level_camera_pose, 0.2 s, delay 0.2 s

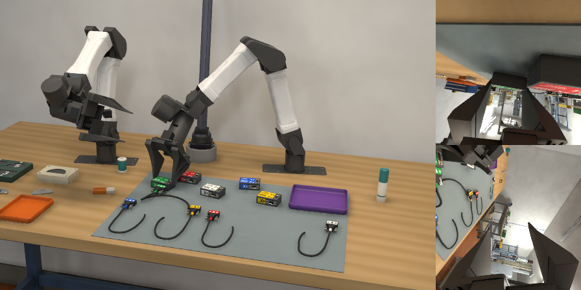R -237 482 1465, 90 11 -42, 25 -92 31, 75. L -139 666 1540, -35 67 -65, 88 0 -48, 60. Camera 686, 1 34 94, 100 -2 0
R441620616590511458525408531075 L465667635465567435588500452060

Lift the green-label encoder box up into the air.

R442619616591511461526410535075 L465665635463567436587501451049
